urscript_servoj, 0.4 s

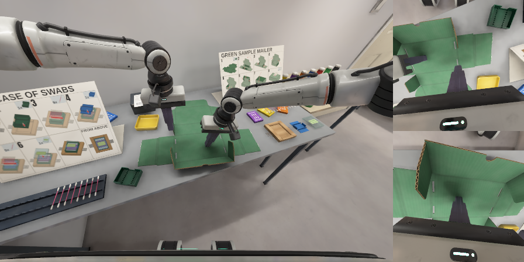R joints 99 23 -119 91 99 -51 56, 504 -52 16, 11 23 -97, -15 97 21, 0. L joints 111 22 -115 87 107 -73 68, 511 103 120, 6 1 -100, -15 99 0, 0. Torso joints 308. Base. Head 0 48. Camera 146 0 496, 67 0 -74, 0 -100 0
servoj([1.7320, 0.4024, -2.0725, 1.5928, 1.7237, -0.8817, 0.9778]) # right
rq_move(255) # right
servoj([1.9353, 0.3798, -2.0123, 1.5248, 1.8752, -1.2785, 1.1908]) # left
rq_move(255) # left
set_torso([0.308])
set_base([0.000, 0.000, 0.0000])
set_head([-0.0003, 0.8365])

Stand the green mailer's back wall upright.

servoj([1.7148, 0.3961, -2.0822, 1.5838, 1.7165, -0.8731, 0.9742]) # right
servoj([1.8196, 0.2445, -2.0178, 1.0791, 1.8395, -1.2591, 0.9273]) # left
set_torso([0.307])
set_base([0.000, 0.000, -0.0001])
